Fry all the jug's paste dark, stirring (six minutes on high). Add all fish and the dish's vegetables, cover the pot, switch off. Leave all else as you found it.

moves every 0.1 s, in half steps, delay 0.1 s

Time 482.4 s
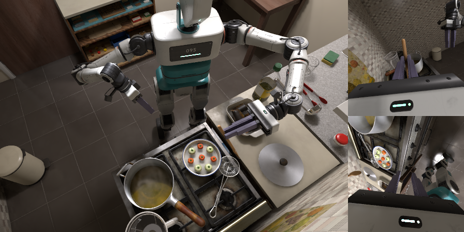C562 R470723380549586488448540576040e386708422 L545683330409524466472523593011e630671423

L573558557497520468500
L575558557497520468500e517490526
L574558559496522470500e515490525
L574558559496522470500
L575558557496522470500
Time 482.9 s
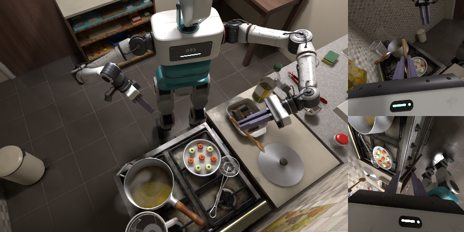C562 R470722380549586488448540576040e386708422 L566699346415549482497531595011e636669432

L577558558496522470500
L577560558496522470500
L577560558496522470500e514498525
L577560558496524472500e513498527
L579558557496524472500e514502529
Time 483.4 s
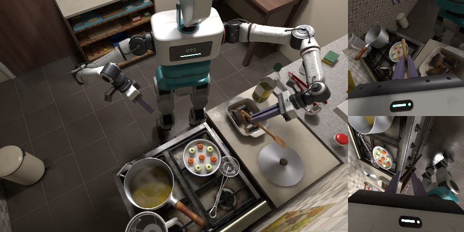C562 R470723380549586488448540576040e386708422 L587716362430571495525531592011e641670440

L580560555496524472500e515508527
L578560554498524472500e513506527
L578562554498524472500
L581562551498524472500
L581564551498524470500
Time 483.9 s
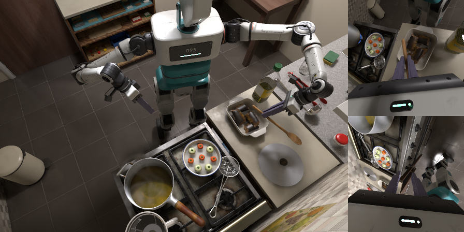C562 R470723380549586488448540576040e386708422 L609732377450587506553524582011e645672448

L580564548498524472500
L580564548498524472500
L580564546498524472500
L576564541500522473500
L559566532500516477500e508528521
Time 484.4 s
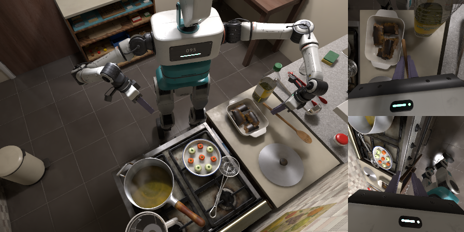C562 R470723380549586488448540576040e386708422 L631750391477596512574509566011e649677457

L540564520500512485500e506528514
L521552508500506494500e503518505
L506538502499502498500
L500526500
L500514500
